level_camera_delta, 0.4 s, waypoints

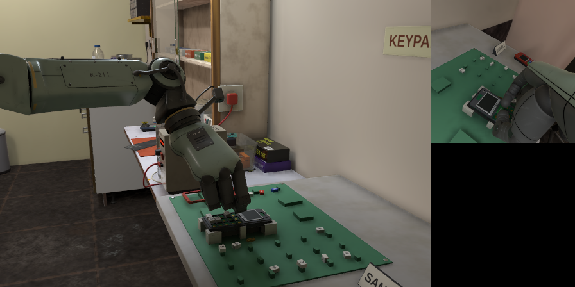R 27 302 680, 24 96 12, 44 0 -90, 0, tips 22 42 128, 24 68 131, 8 53 78, -14 50 69. Base. Camera 342, 0 26 97, 100 1 0

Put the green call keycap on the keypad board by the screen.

R498509505500509501501t501503499i501496498m500500500r500500500
